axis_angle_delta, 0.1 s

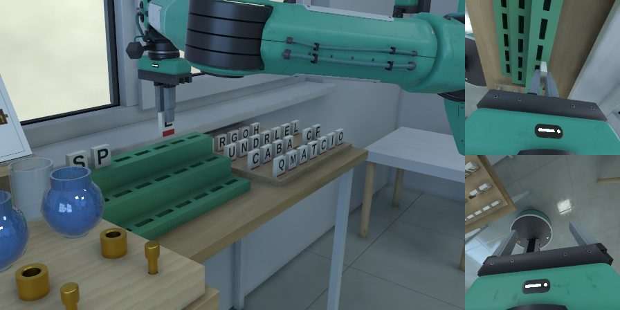R 468 -236 266, 0 0 -100, 0 -100 0, 110. L 558 508 133, 0 -1 -100, 97 22 0, 11. Base. Camera -266 1002 369, 73 -60 -32, -63 -78 2

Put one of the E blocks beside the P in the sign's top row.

right position: 0.0 0.0 0.0
left position: -1.9 5.0 0.2; rotation: 0.93 0.32 0.19 0.3; gripper: 0.0
base: 0.0 0.0 0.0
